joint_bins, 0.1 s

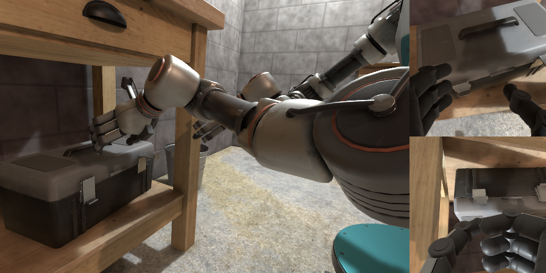R joints 43 24 -81 105 -3 -78 -10, 624 -61 243, 77 5 -64, -7 100 0, 0, tips 0 0 145, 23 11 109, 0 11 108, -23 11 109. L joints 36 22 -50 88 14 -53 116, 757 150 249, 74 -23 -63, -38 -92 -11, 66, tips 0 42 145, 23 -41 147, 0 -41 147, -23 -41 147. Torso joints 352. Base. Camera 385 602 389, 30 -93 -21, -94 -32 6

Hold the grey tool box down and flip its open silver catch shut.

129 125 127 113 121 142 131 0 128 128 128 128 128 128 128 128 128 128 128 128 133 120 126 109 127 147 121 133 128 128 128 128 128 128 128 128 128 128 128 128 128 128 128 128
